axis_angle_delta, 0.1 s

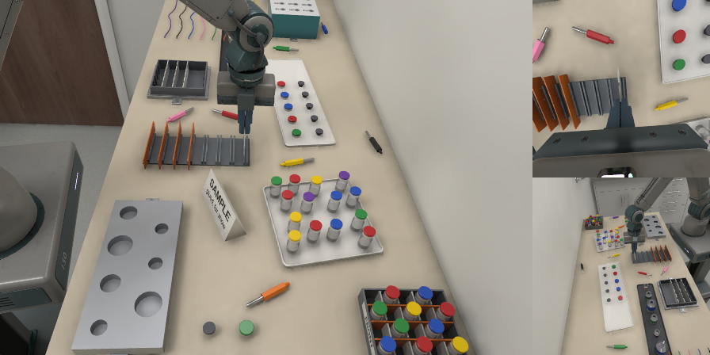R 536 136 68, 0 1 -100, 98 -19 0, 1. Camera 404 -495 587, 20 66 -72, 97 -22 7

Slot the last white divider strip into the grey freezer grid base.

position: -1.4 5.0 1.5; rotation: 0.80 -0.18 0.57 0.9; gripper: 0.0
